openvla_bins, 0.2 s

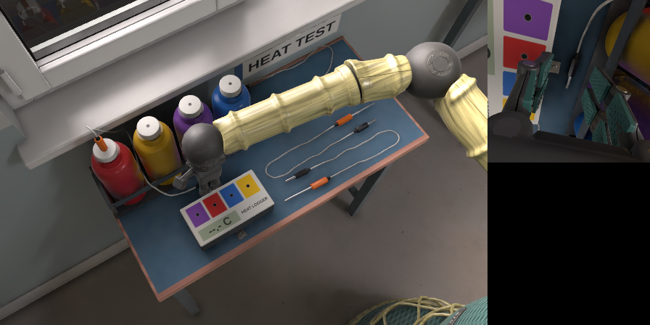R -100 37 1174, -8 31 95, -48 -84 24, 49. Base. Camera 1195, 0 -40 -92

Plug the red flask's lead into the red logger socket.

128 126 132 129 129 125 112 128 128 128
